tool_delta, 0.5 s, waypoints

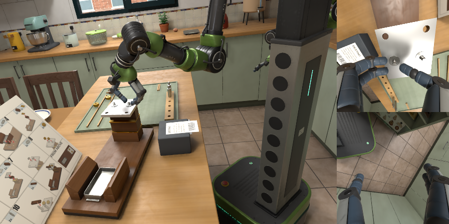R 510 530 1302, -24 91 34, -52 -42 74, 126, tips 0 -75 146, 12 74 147, -12 74 147. L -176 351 750, 0 100 0, -90 0 43, 22, tips 0 21 129, 12 -19 131, -12 -16 130. Base. Camera 1386, -5 47 88, 99 11 0

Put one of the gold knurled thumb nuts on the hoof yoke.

Ri500500500m500500500 L500500461500500500501t500499501i500500500m500497500 B500500500
